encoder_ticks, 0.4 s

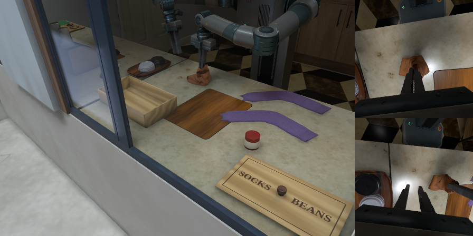R joints 87 71 -83 130 -82 81 -113, 455 -303 122, 4 25 -97, 14 96 25, 30. L joints 83 6 -84 106 85 -92 100, 474 -108 84, -2 -8 -100, -1 100 -8, 4. Torso joints 599. Base. Camera 1573 797 726, -58 -59 -56, -68 73 -6
3038,2858,1108,3524,1111,2966,757,30,2994,2115,1091,3252,3013,1001,3184,4,599,0,0,2048

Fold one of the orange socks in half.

3083,2832,1099,3527,1079,3126,790,30,2983,1999,1042,3112,2986,994,3071,18,599,0,0,2048
